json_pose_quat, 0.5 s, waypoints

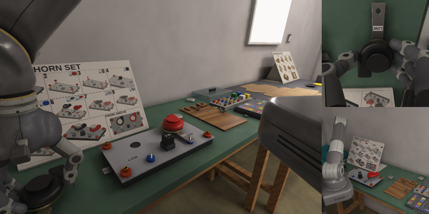R 180 599 45, -1 0 -100, -43 90 0, 74, tips 0 -47 176, 30 37 177, 0 50 178, -30 44 178. Camera -110 383 327, 93 -10 -36, -11 -99 0
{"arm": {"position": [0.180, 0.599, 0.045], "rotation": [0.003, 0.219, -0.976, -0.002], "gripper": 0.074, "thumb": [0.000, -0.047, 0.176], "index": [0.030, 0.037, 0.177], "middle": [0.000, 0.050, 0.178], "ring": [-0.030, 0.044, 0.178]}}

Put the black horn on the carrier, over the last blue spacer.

{"arm": {"position": [0.224, 0.547, 0.099], "rotation": [0.001, 0.228, -0.974, -0.003], "gripper": 0.059, "thumb": [0.000, -0.023, 0.171], "index": [0.030, 0.029, 0.175], "middle": [0.000, 0.030, 0.176], "ring": [-0.030, 0.027, 0.175]}}
